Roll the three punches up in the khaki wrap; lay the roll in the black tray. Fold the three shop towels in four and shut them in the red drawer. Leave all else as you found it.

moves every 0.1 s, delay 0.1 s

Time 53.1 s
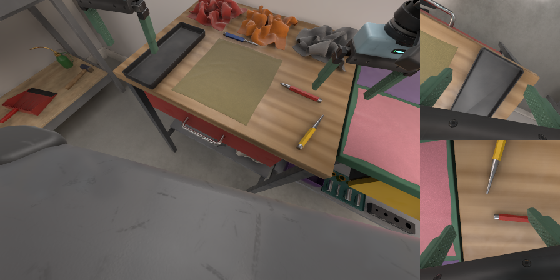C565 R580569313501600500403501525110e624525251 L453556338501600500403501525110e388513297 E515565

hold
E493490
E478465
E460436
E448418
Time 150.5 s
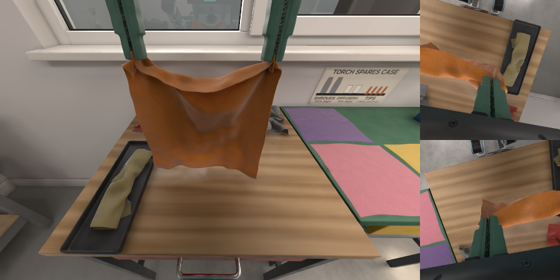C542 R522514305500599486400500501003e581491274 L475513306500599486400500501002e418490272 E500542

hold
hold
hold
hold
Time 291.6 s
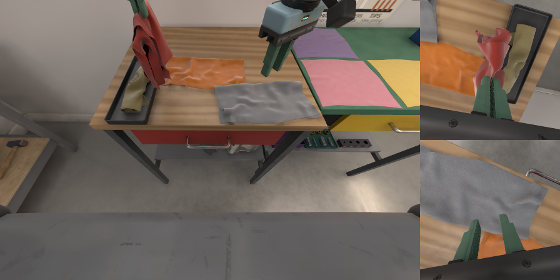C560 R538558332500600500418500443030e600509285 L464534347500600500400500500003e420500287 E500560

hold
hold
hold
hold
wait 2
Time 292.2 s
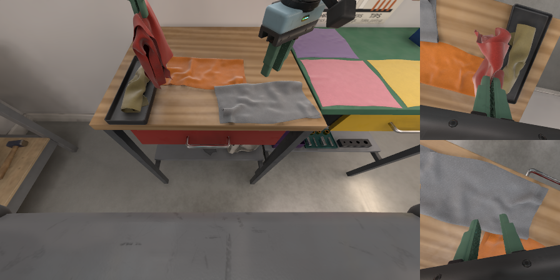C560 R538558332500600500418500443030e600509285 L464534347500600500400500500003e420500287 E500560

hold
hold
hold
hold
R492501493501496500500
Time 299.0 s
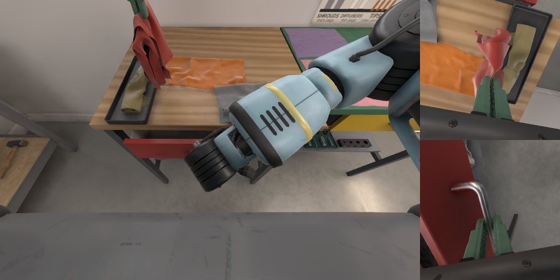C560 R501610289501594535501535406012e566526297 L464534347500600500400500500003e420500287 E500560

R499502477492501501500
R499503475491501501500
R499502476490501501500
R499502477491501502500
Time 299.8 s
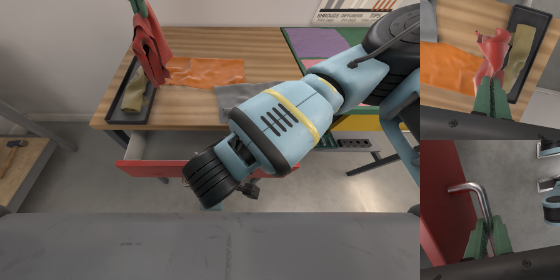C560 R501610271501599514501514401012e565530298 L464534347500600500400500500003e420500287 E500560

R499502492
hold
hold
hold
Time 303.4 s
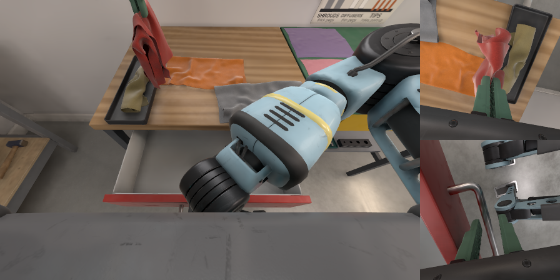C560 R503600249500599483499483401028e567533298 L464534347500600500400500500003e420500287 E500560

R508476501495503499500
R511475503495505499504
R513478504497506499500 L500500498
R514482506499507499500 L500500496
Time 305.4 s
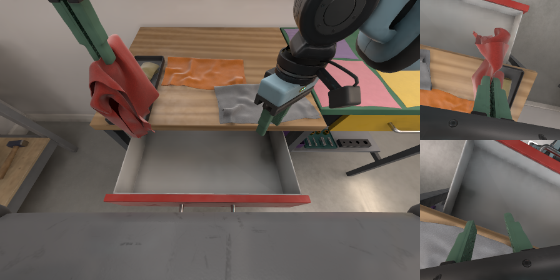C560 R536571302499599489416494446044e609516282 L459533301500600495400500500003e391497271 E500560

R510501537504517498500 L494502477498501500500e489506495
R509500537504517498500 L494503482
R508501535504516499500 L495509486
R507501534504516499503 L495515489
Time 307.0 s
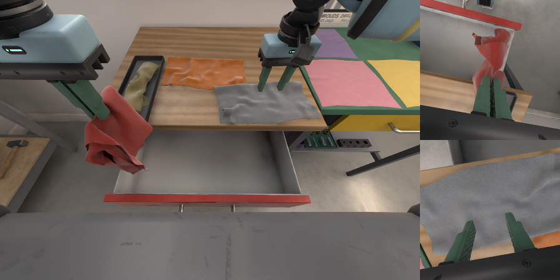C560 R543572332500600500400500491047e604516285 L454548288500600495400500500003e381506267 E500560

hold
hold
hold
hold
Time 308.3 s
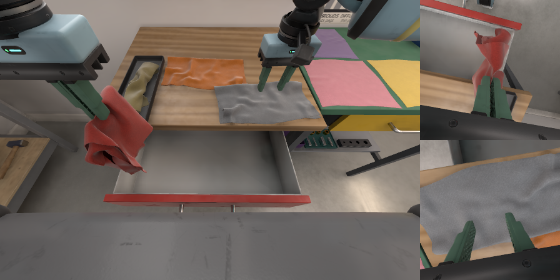C560 R543572332500600500400500491047e604516285 L456549288500600495400500500003e383505268 E500560

L528511500
L532513500e525505523
L536514500
L538515500
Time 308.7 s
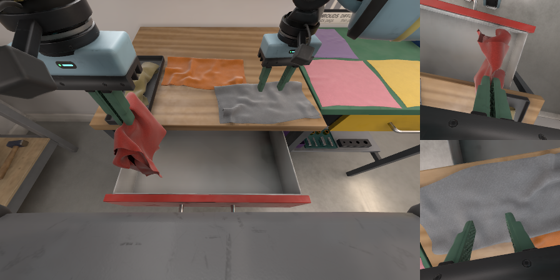C560 R543572332500600500400500491047e604516285 L467553288500600495400500500003e394506278 E500560

L539514500
L539513499
L541512500
L543511500e541499515
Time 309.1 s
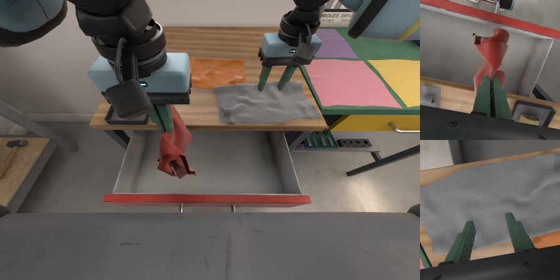C560 R543572332500600500400500491047e604516285 L487560288500600495400500500003e410506287 E500560

L545510499e545497512
L548510499
L548510500
L547509500
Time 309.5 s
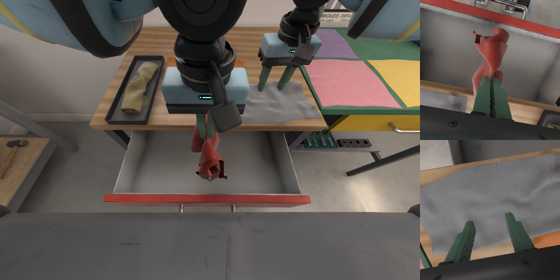C560 R543572332500600500400500491047e604516285 L505564288499600494400499500003e430507292 E500560

L543509500
L538510500e537503500
L535511500
L532510500
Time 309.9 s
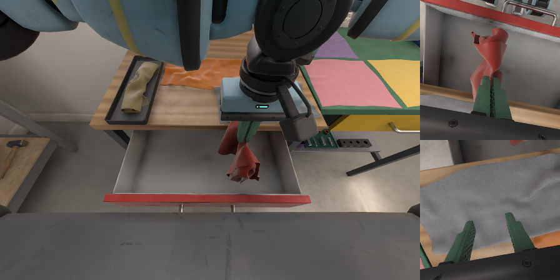C560 R543572332500600500400500491047e604516285 L523568288499600494400499500003e448509292 E500560

L525511500
L517512500
L505514500501500499500
L494515500500500498500
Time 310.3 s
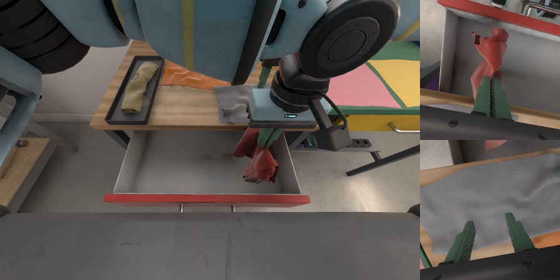C560 R543572332500600500400500491047e604516285 L532574288500600495400500500003e455513292 E500560

L486515500500500496500
L482515500500500495500e476504505
L481513500500500495500
L480510500500500495500
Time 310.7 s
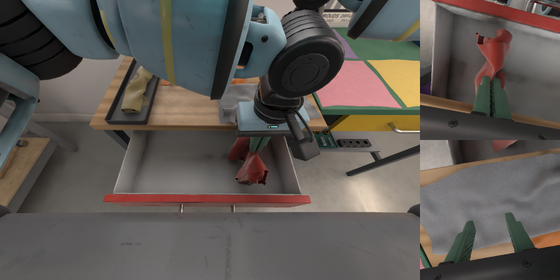C560 R543571332500600500400500491047e604516285 L525580288507600495400507500003e445515294 E500560

L479509499500500495500
L479509500501500494500
L479509501501500494500
L479510500500500494500
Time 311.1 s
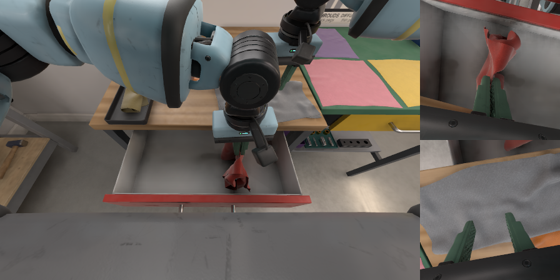C560 R543571332500600500400500491047e604516285 L517584288514599496401514500003e431518295 E500560

L479511500500500493500
L479512500501500492500
L479513500501500492500e464511494
L479514500500500492500e464511492
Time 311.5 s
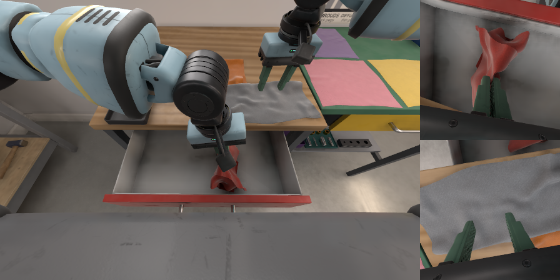C560 R543572332500600500400500491047e604516285 L507589288527596497404527500003e416523293 E500560

L480515500500500491500
L480515499501500491500
L479515499501499491500
L478517499501499490500
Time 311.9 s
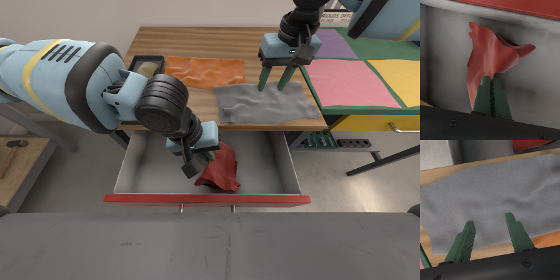C560 R543572332500600500400500491047e604516285 L498596288540592498408540500003e400531288 E500560

L478518500501500489500
L479517500500500490500
L482514500500500491500
L486511500501500493500
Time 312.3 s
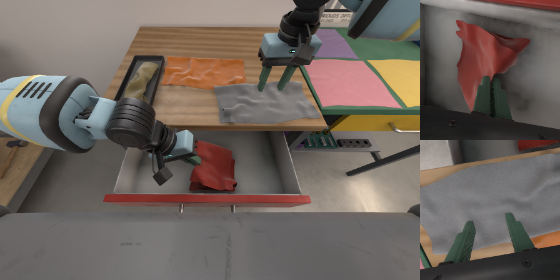C560 R543572332500600500400500491047e604516285 L489603288553585499415553500003e385540278 E500560

L492506500
hold
hold
hold
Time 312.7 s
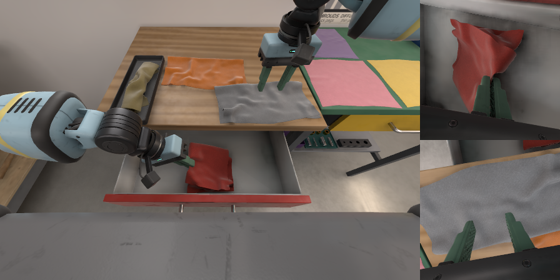C560 R543572332500600500400500491047e604516285 L487605288556583500417556501003e382541276 E500560

hold
L497504500500500497500
L494508500500500495500
L492511500500500493500
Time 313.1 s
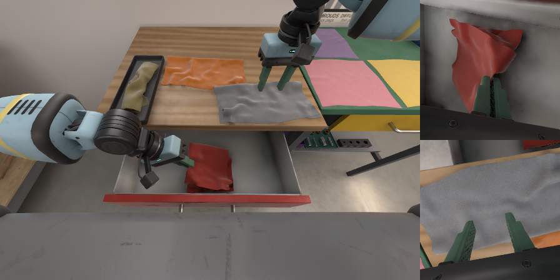C560 R543572332500600500400500491047e604516285 L486606288559581500419559501003e380543274 E500560

L492512500500500492500e487508486
L492511500500500493500
L494508500500499495500
L497505500
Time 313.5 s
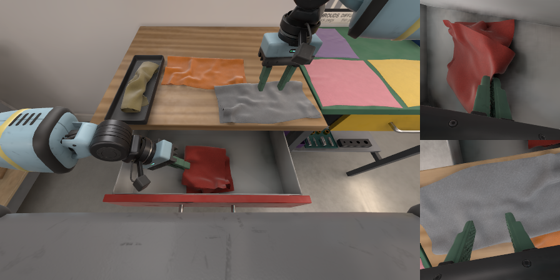C560 R543571332500600500400500491047e604516285 L483610288566575500425566500003e375546268 E500560

L499502500500500499500
hold
hold
L501499500499500500510
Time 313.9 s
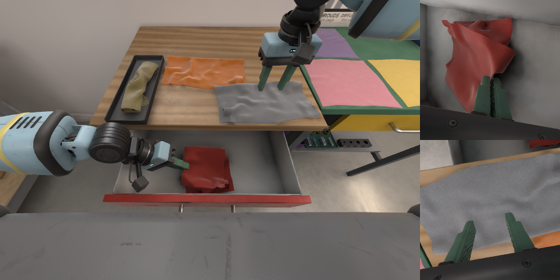C560 R543571332500600500400500491047e604516285 L483611288567574500426567500003e375546267 E500560

L502498500499500500514
L503498500
L504498500500500500505
L503498500
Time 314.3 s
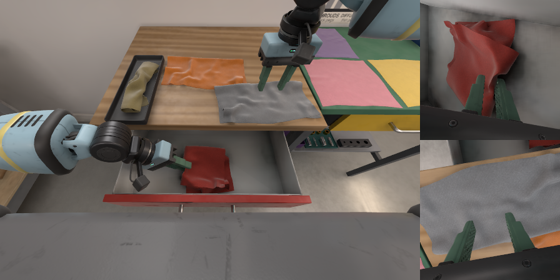C560 R543571332500600500400500491047e604516285 L484610288567574500426567500022e376546268 E500560

L502497500
L499495500
L496493500
L493492500
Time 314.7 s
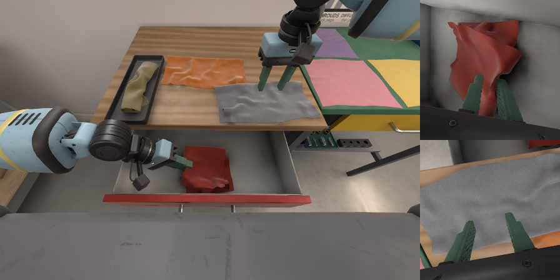C560 R543571332500600500400500491047e604516285 L483608288567574500426567500022e375545268 E500560

L490490500
L489488500
L488487500
L488485500500500503500
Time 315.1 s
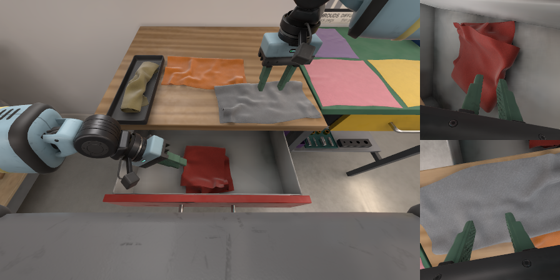C560 R543571332500600500400500491047e604516285 L479603288567574500426567500022e371542263 E500560

L488481501500500506504
L488478501500500510500e500479501
L487476501500500514504e503476505
L487475502500500515500e506475507
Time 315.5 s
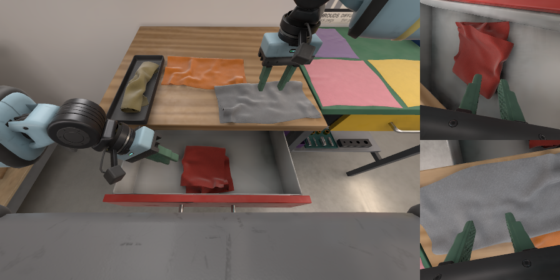C560 R543571332500600500400500491047e604516285 L473594288555583500417555500030e371534263 E500560

L488475503500500515503e509474509
L490475503500500515500
L491475504500500514503
L492474506500500514500
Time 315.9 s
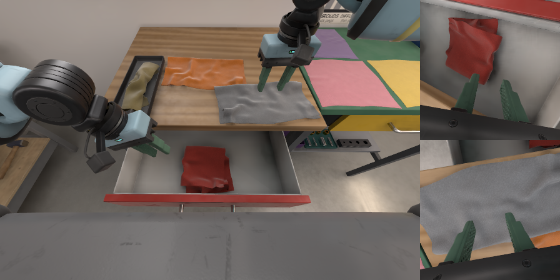C560 R543572332500600500400500491047e604516285 L468583289536593500407536500036e375524267 E500560

L492473507499500514500
L492473507499500514500
L493476507500500513504
L495480506500501511500e515480507
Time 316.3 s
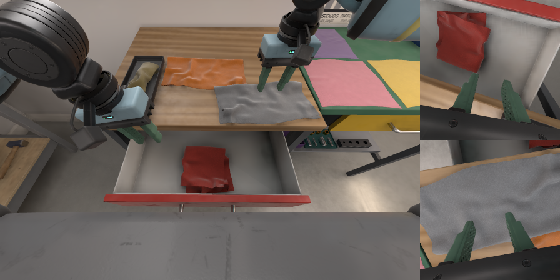C560 R543572332500600500400500491047e604516285 L465572292516599500401516500040e381514271 E500560

L496485504500501508500e510483503
L498492502500500504500
hold
hold
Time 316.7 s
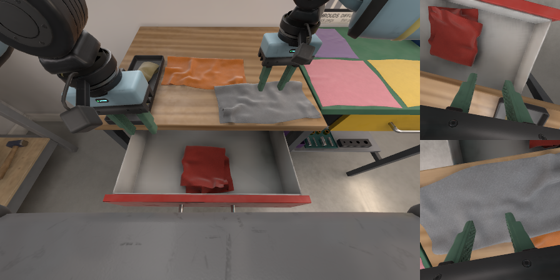C560 R543571332500600500400500491047e604516285 L464568293509600500400509500040e385509272 E500560

hold
hold
R501508499
R501516499500499500500
R502522499
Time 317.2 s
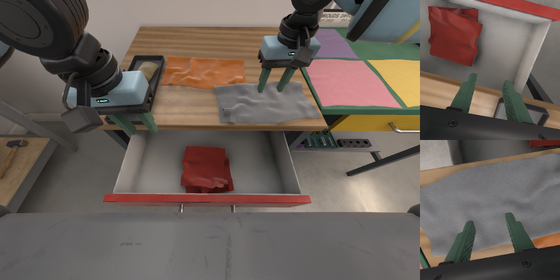C560 R543575332500600500400500491047e605518285 L464568293509600500400509500040e384510272 E500560

R502524498500498500500
R502521498
R501516499
R500511500e499501501
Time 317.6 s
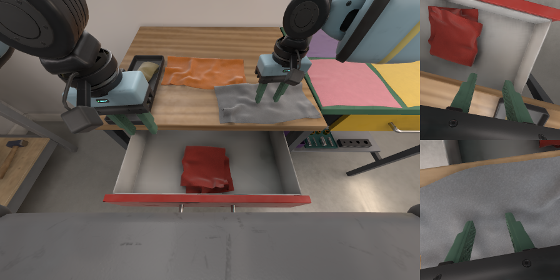C560 R544584331500600500401500489047e606522285 L464568293509600500400509500040e384510272 E500560

R500507500
R500503500500500500497
R500502499500500500509
hold
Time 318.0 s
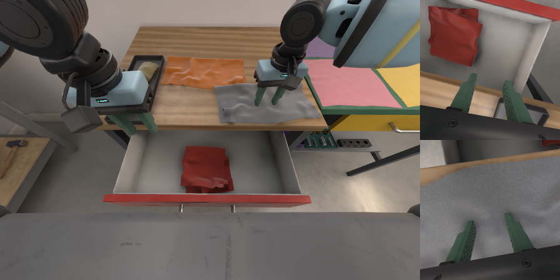C560 R544585331500600500401500489045e606522286 L464568293509600500400509500040e384510272 E500560

R500502500
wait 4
R500502500500500500493
hold
hold
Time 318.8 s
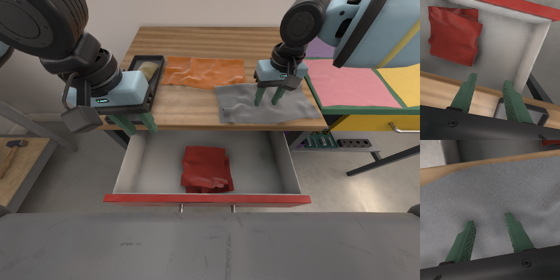C560 R544585331500600500401500489039e606522286 L464568293509600500400509500040e384510272 E500560

hold
R500502500500500500495
hold
hold
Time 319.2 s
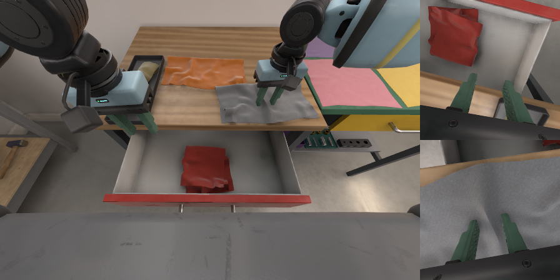C560 R544585331500600500401500489034e606522286 L464568293509600500400509500040e384510272 E500560

hold
R500502500499500500494
hold
hold
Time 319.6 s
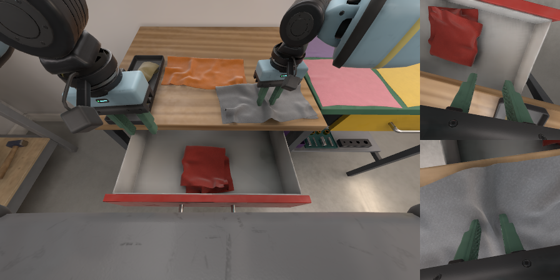C560 R544585331500600500401500489029e605522286 L464568293509600500400509500040e384510272 E500560

hold
R500503499500500501495
hold
hold
